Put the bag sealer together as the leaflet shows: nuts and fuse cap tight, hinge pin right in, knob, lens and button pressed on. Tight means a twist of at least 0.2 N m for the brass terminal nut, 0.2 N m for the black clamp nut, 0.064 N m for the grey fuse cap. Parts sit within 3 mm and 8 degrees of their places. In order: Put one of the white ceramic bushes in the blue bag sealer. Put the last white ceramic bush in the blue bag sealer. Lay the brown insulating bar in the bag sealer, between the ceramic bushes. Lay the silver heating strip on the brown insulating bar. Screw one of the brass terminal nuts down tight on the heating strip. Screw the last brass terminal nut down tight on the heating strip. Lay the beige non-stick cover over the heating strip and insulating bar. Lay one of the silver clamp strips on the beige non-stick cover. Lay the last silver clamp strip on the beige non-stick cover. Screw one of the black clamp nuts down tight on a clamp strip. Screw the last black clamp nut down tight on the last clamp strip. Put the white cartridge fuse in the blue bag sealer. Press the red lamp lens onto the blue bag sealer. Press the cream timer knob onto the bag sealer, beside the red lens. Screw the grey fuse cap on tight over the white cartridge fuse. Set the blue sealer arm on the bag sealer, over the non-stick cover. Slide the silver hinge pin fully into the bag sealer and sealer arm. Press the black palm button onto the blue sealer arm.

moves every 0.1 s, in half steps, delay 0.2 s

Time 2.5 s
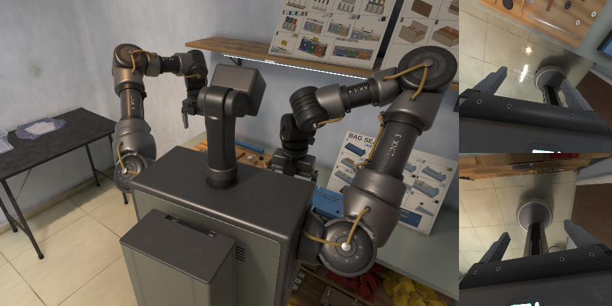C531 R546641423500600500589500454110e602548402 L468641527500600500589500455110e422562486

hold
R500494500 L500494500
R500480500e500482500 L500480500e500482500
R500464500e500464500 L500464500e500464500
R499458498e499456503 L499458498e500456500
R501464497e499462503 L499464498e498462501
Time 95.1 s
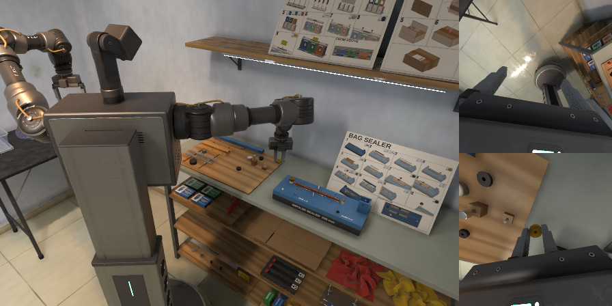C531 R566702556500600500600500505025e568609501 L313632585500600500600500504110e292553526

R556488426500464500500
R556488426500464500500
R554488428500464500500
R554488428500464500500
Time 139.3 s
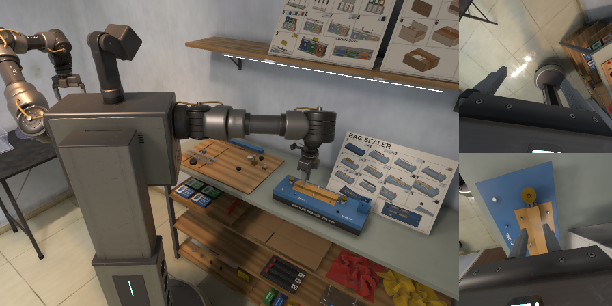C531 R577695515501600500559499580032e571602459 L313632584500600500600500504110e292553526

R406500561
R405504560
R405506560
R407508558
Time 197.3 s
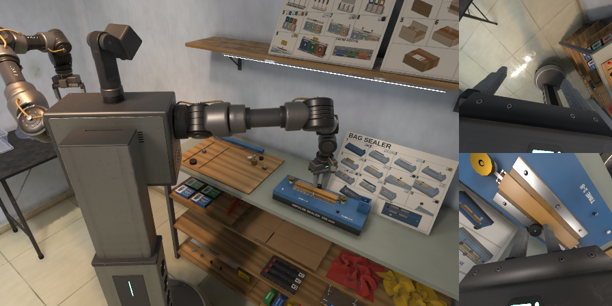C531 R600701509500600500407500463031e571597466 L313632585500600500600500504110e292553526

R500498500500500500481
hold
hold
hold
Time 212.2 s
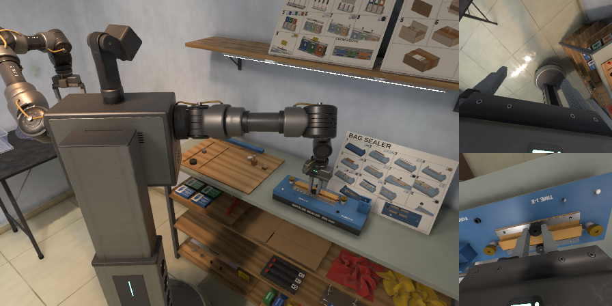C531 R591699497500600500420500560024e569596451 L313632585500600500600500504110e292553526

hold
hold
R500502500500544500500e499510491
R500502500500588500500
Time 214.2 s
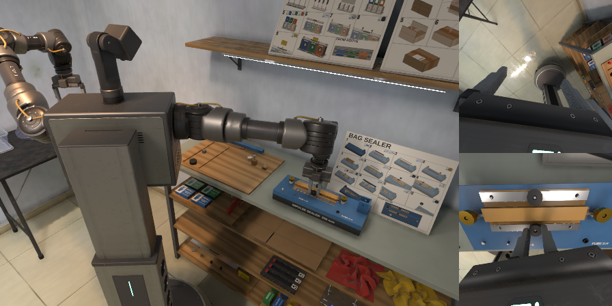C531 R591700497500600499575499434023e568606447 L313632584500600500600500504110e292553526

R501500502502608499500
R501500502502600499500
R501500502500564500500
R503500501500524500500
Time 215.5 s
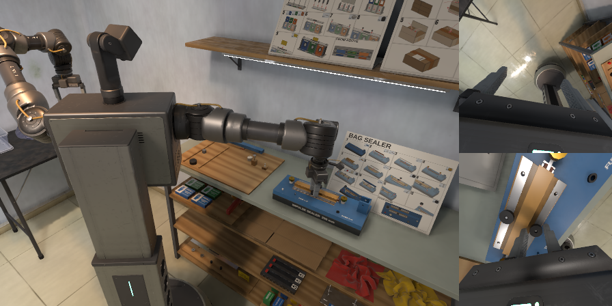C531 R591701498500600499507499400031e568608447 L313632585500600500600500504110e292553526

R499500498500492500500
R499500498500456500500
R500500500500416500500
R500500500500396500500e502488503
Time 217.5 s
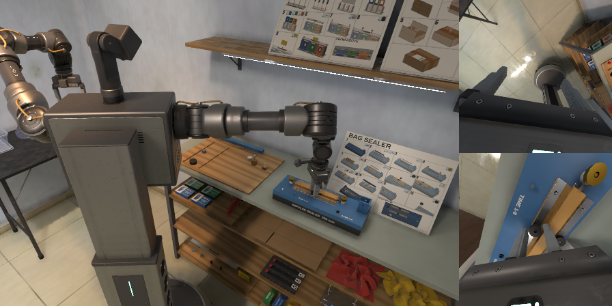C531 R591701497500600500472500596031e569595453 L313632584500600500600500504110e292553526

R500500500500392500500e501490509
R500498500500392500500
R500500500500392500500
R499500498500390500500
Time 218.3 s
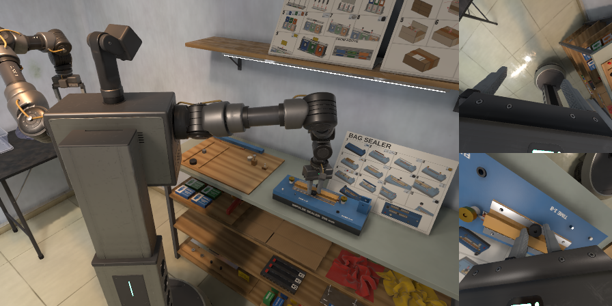C531 R591701497500600500406500467031e569589457 L313632585500600500600500504110e292553526

R499500498500400500500
R500500500500436500500
R500500500500476500500
R500500500500496500500
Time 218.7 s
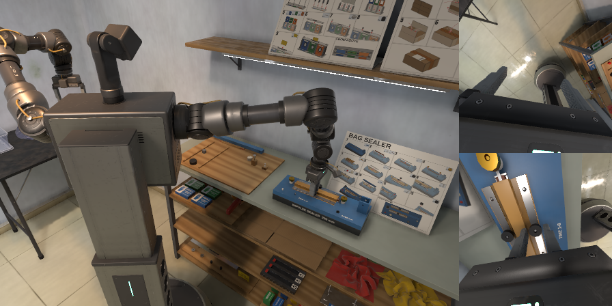C531 R591700497500600500446500416031e569587459 L313632585500600500600500504110e292553526

hold
R499500498500500500487
hold
hold
hold
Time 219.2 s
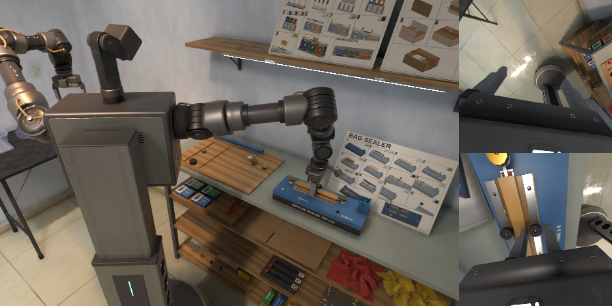C531 R591701497500600500448500415025e569587459 L313632585500600500600500504110e292553526

R500500500500508500500
R500500500500546500500
R500500500500588500500
R500500500500606500500e500514484
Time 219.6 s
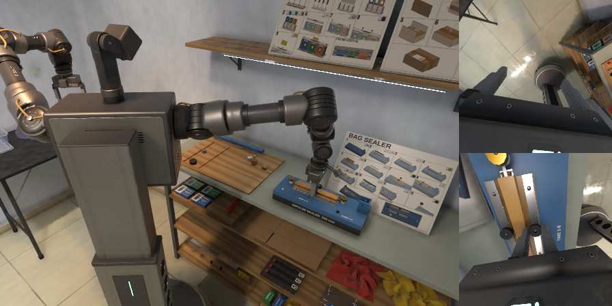C531 R591701497500600500436500423024e569588458 L313632585500600500600500504110e292553526

R500500500500608500500
R499500498500610500500
R499498498500610500500
R499498498500610500500e500514488
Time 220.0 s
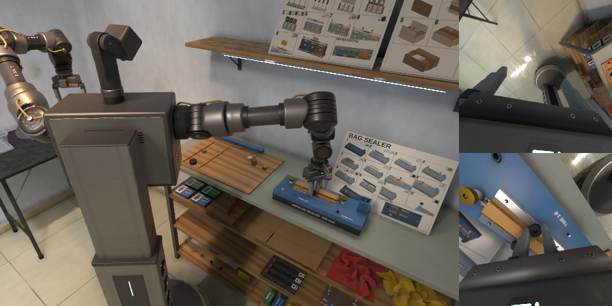C531 R591701497500600500402500482023e569590456 L313632585500600500600500504110e292553526

R499498498500610500500
R499498498500610500500
R499498498500610500500e500516488
R499498498500610500500
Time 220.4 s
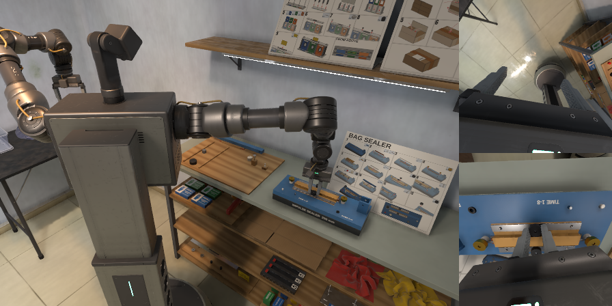C531 R591701497500600500420500560023e569593454 L313632585500600500600500504110e292553526

R498498501501610502500
R498498501501610502500
R498498501500610500500e499514491
R500498500500610500500
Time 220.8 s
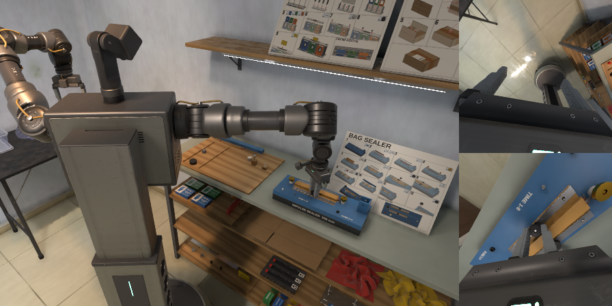C531 R591701497500600500489500599023e569596452 L313632585500600500600500504110e292553526

R500498500500612500500e499516491
R500498500500610500500
R500498500500608500500e499518491
R500498500500610500500
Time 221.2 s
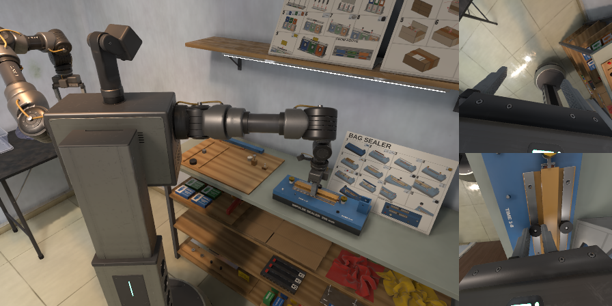C531 R591701497500600500565500576023e569599450 L313632585500600500600500504110e292553526

R500498500500612500500
R500498500500610500500
R500498500500610500500e499516494
R500498500500610500500
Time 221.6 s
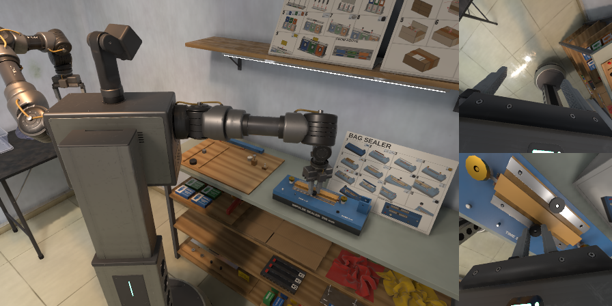C531 R591701497500600500600500504023e569602449 L313632584500600500600500504110e292553526

R500498500500610500500e499516494
R500498500500610500500
R500498500500610500500e499518494
R500498500500610500500
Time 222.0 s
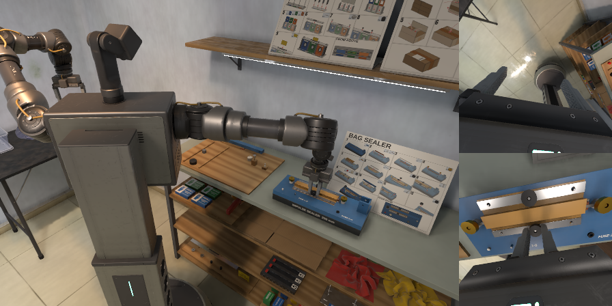C531 R591701497500600500571500430023e568605448 L313632584500600500600500504110e292553526

R500498500500604500500
R500498500500564500500
R500498500500524500500
hold
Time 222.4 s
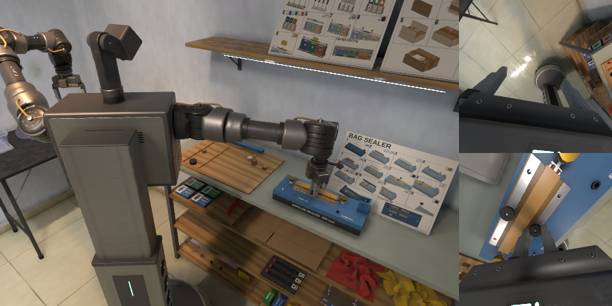C531 R591701497500600500503500400023e568608447 L313632585500600500600500504110e292553526

hold
R500496500500500500510
R500496500500500500507
R500498500
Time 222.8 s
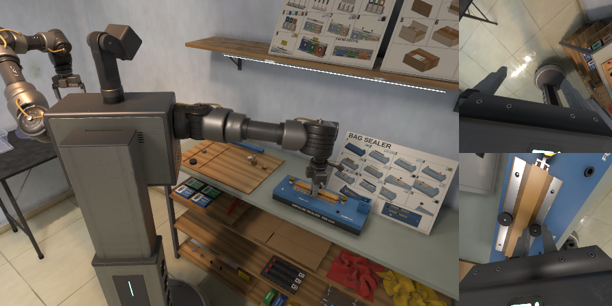C531 R591701497499600500499500400027e568608447 L313632585500600500600500504110e292553526

R500500500
hold
hold
R500500500500492500500e499506498
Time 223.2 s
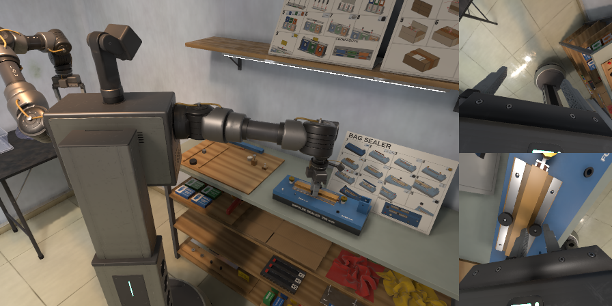C531 R591701497500600500499500400030e568608447 L313632585500600500600500504110e292553526

R500500500500454500500e497500499
R500500500500414500500
R500500500500394500500
R499500498500390500500e502484503
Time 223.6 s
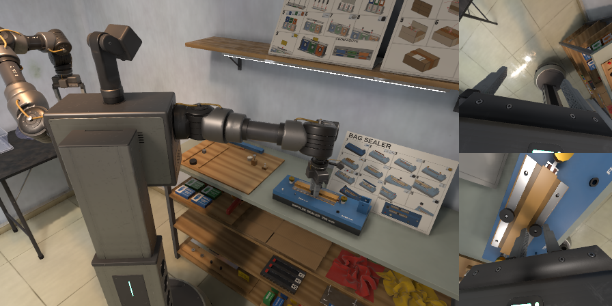C531 R591701497500600500531500405030e568607447 L313632585500600500600500504110e292553526

R499500498502390499500
R499500498502390499500e499486503
R500500500500390500500
R501500502500390500500e502488503
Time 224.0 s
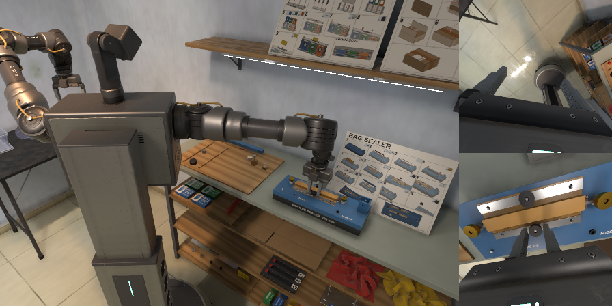C531 R591701497500600500590500457030e568603448 L313632585500600500600500504110e292553526

R500500500499390498500
R500498500499390498500
R498498501500390500500
R498500501500390500500e500490504
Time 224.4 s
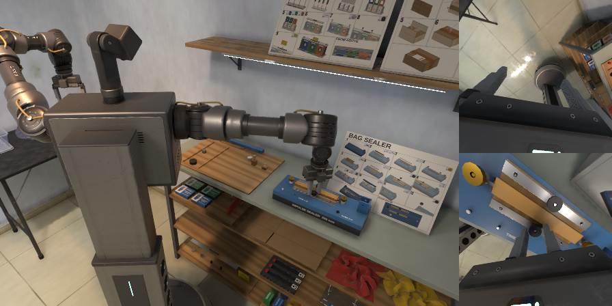C531 R591701497500600500593500537030e569600450 L313632585500600500600500504110e292553526

R500500500500390500500
R502500499500390500500
R499500498500392500500
R498500501500390500500e500488504
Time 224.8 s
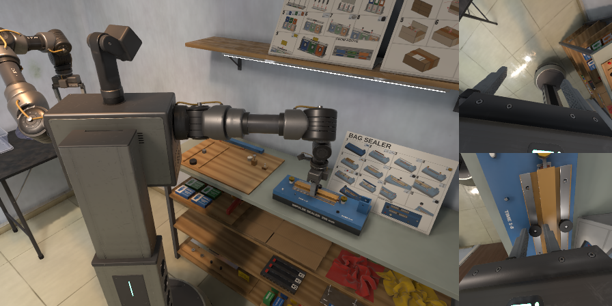C531 R591701497500600500536500593030e569597451 L313632585500600500600500504110e292553526

R500500500500390500500
R500500500500392500500
R499500498500390500500e499486503
R500498500502390499500
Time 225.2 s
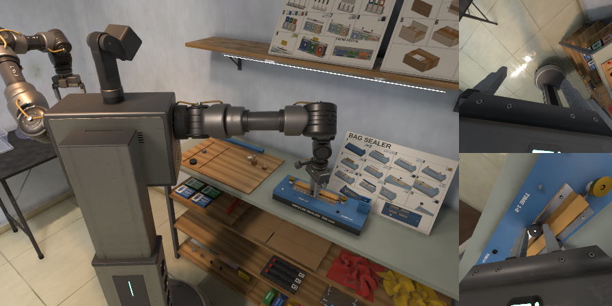C531 R591701497500600500456500590030e569594453 L313632585500600500600500504110e292553526

R500498500500390500500
R500500500500390500500
R500500500500392500500e501494509
R500500500500392500500
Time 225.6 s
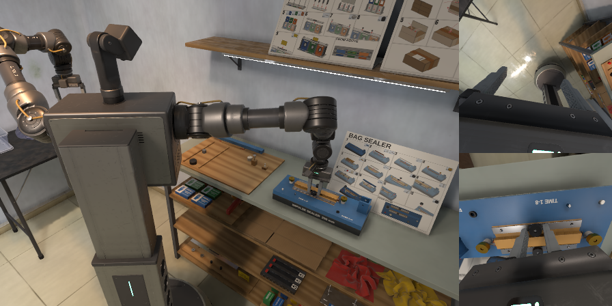C531 R591701497500600500404500529030e569591456 L313632584500600500600500504110e292553526

R499500498500390500500
R499500498500388500500
R500498500500390500500e500490507
R500500500500400500500
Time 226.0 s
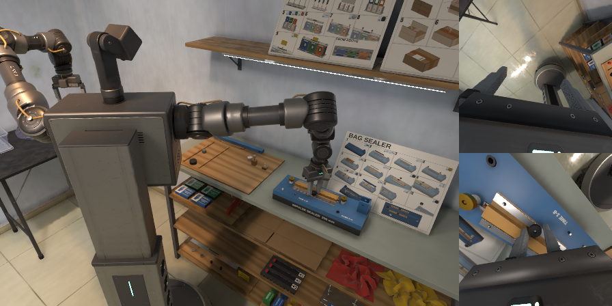C531 R591701497500600500414500450030e569589458 L313632584500600500600500504110e292553526

R500500500501436502500
hold
R500498500500496500500
hold
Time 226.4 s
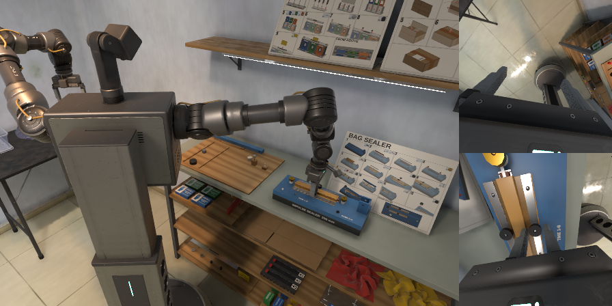C531 R591701497499600500447500415030e569587459 L313632585500600500600500504110e292553526

R500500500500502500488
R500500500500502500500
hold
hold
hold
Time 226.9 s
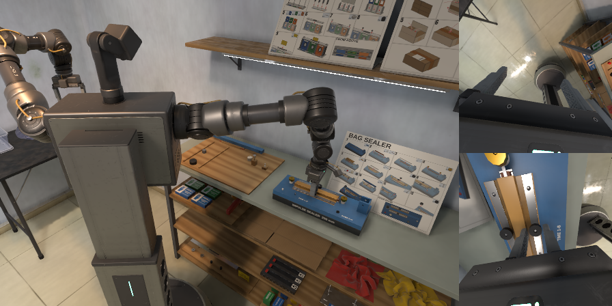C531 R591701497500600500447500415025e569587459 L313632585500600500600500504110e292553526

hold
R500500500500524500493
R500500500500568500504
R500500500500598500500
R500500500500608500500e500514484
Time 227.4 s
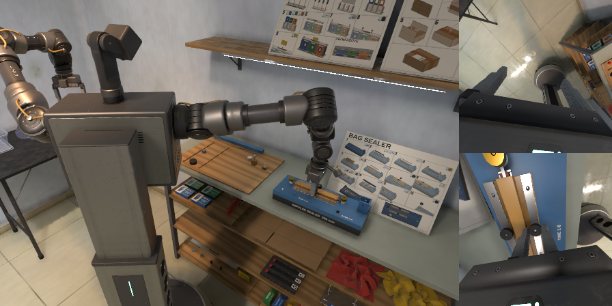C531 R591701497500600500436500423025e569588458 L313632585500600500600500504110e292553526

R499500498500610500500
R499500498500612500500
R499500498500612500500
R499500498500610500500e500516488
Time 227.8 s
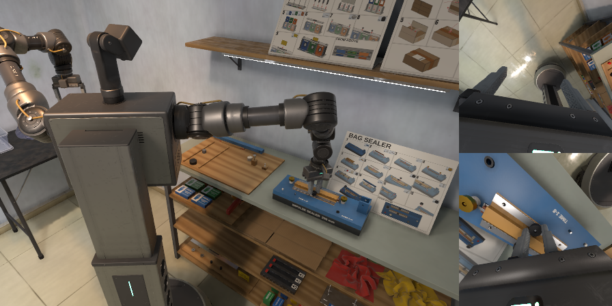C531 R591701497500600500400500493025e569590456 L313632585500600500600500504110e292553526

R499500498500610500500
R499500498500610500500
R499500498498610501500e500514493
R497500499498610501500
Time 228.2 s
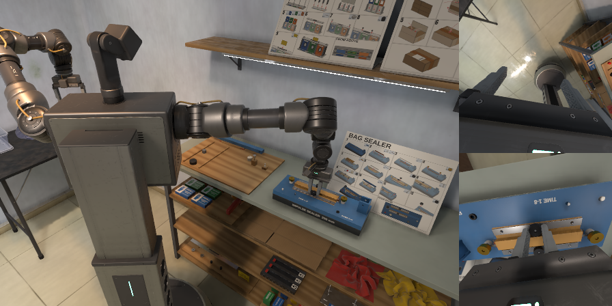C531 R591701497500600501427500568025e569593454 L313632585500600500600500504110e292553526

R500500500500610500500
R500500500500610500504e499514487
R500500500500610500500
R500498500500610500500
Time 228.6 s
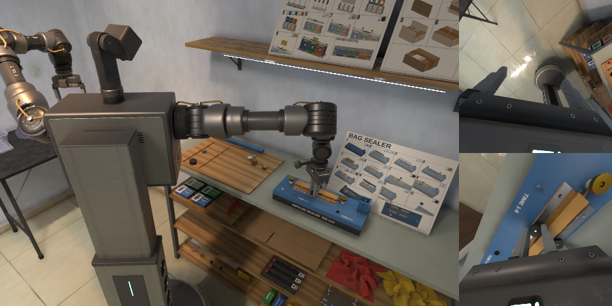C531 R591701497500600500500500600024e569596452 L313632585500600500600500504110e292553526

R500498500500610500500e499516487
R500498500500610500500
R500498500500610500500
R500498500500612500500
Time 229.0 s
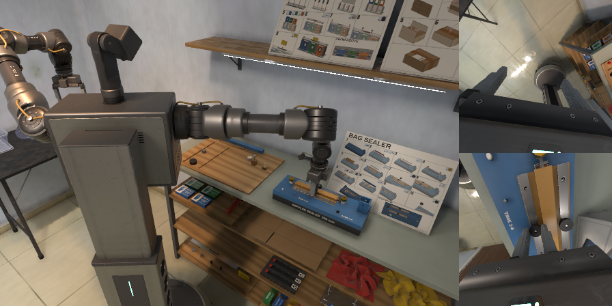C531 R591701497500600500573500569023e569600450 L313632585500600500600500504110e292553526

R500498500500610500500e499516491
R499498498500610500500
R499498498500610500500
R499498498500610500500e499518491
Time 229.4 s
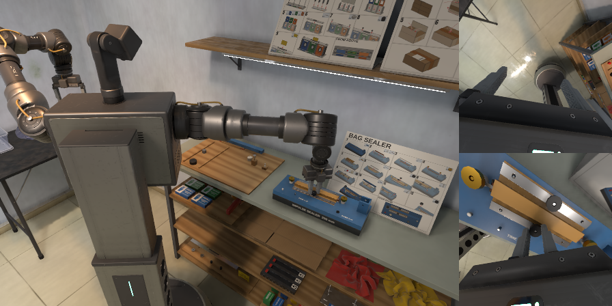C531 R591701497500600500600500493023e569603449 L313632585500600500600500504110e292553526

R499498498500610500500
R499498498500612500500
R499498498500610500500
R499498498500610500500e499522494
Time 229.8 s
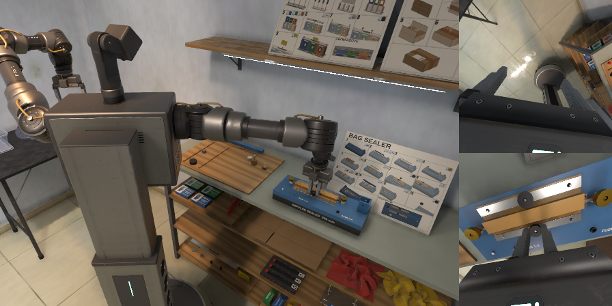C531 R591701497500600499554500416023e568606448 L313632585500600500600500504110e292553526

R499498498500584500500
R500498500500542500500
hold
hold
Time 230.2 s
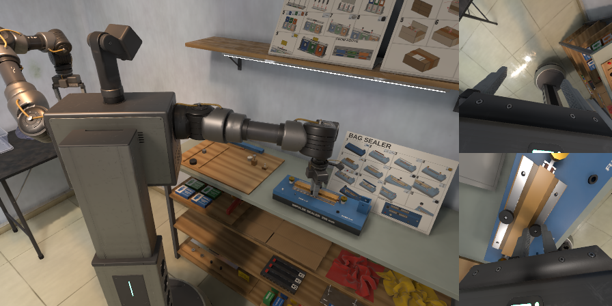C531 R591701497500600499500499400023e568609447 L313632585500600500600500504110e292553526

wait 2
R500498500502500499510
R500498500502500499508
R500498500500500500500
hold
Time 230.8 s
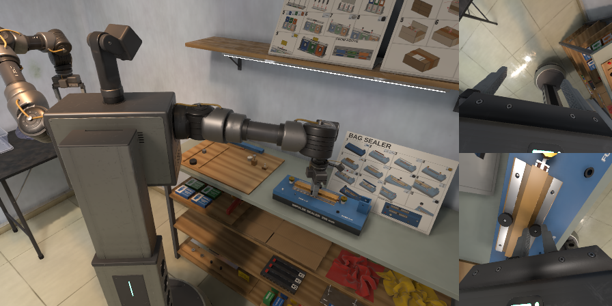C531 R591701497500600500498500400033e568609446 L313632585500600500600500504110e292553526

hold
hold
R497500499500492500500
R497500499500456500500
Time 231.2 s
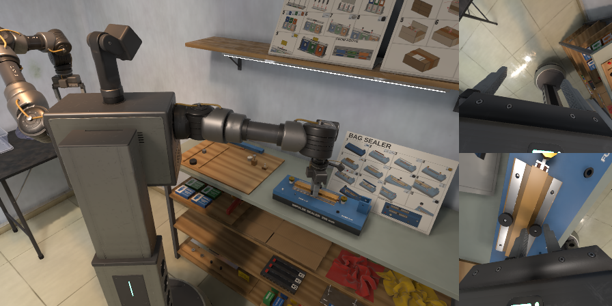C531 R591701497500600500498500400031e568609447 L313632585500600500600500504110e292553526

R500500500500416500500
R500500500500396500500
R500500500500392500500e504488502
R500500500500392500500
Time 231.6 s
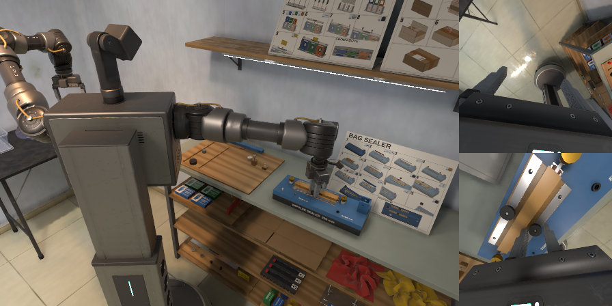C531 R591701497500600500539500408031e568606448 L313632584500600500600500504110e292553526

R502500499500392500500
R500498500500392500500e502486503
R500498500502392499500
R500500500502392499500
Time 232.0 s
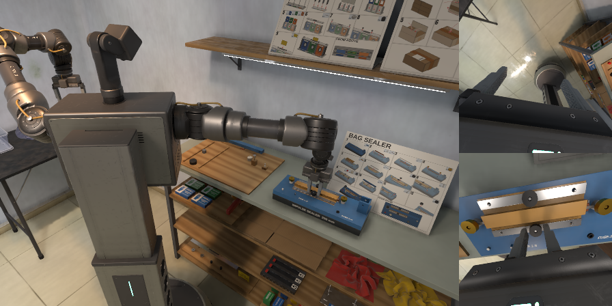C531 R591701497500600500594500465031e569603449 L313632585500600500600500504110e292553526

R499500498500394500500
R498500501500394500500e500490504
R498500501500392500500
R500500500499392498500
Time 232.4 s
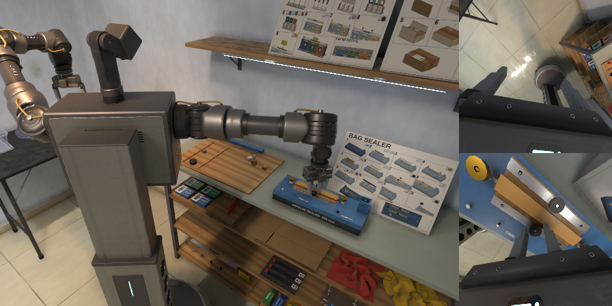C531 R591701497500600500586500551031e569600450 L313632585500600500600500504110e292553526

R500498500499392498500
R500500500500392500500e501492506
R500500500500392500500
R500500500502392499500
